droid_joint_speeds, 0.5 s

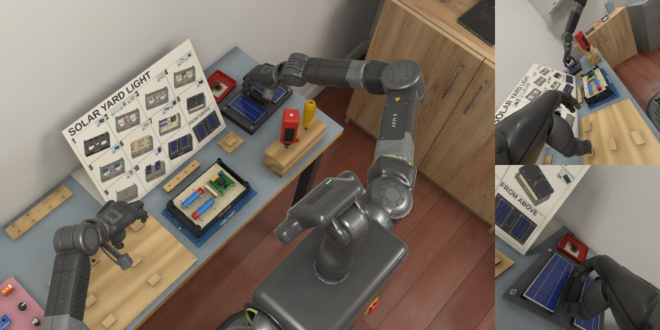R joints 98 65 -122 83 82 -28 23, 547 -434 857, 0 1 -100, 100 7 0, 47, tips 15 13 124, 24 75 125, 6 75 125, -10 40 63, -21 39 57. L joints 85 59 -84 108 113 -53 -39, 432 149 986, 3 -14 -99, -20 97 -14, 64, tips 15 -8 124, 24 -86 125, 6 -86 125, -10 -40 66, -22 -39 60. Torso joints 301. Base. Camera -116 462 2347, 30 -41 -86, -73 -68 6

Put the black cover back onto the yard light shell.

[0.17, 0.12, 0.08, 0.14, 0.02, -0.23, -0.05, 0.67, 0.000, 0.001, -0.002, 0.000, -0.005, 0.000, 0.000, -0.004, 0.000, 0.000, 0.000, -0.008, -0.001, 0.000, -0.005, 0.00, 0.01, 0.00, 0.01, 0.00, 0.00, 0.00, 0.34, 0.000, 0.000, 0.000, 0.000, 0.000, 0.000, 0.000, 0.000, 0.000, 0.000, 0.000, 0.000, 0.000, 0.000, 0.000, 0.000, 0.000, 0.000, 0.000]
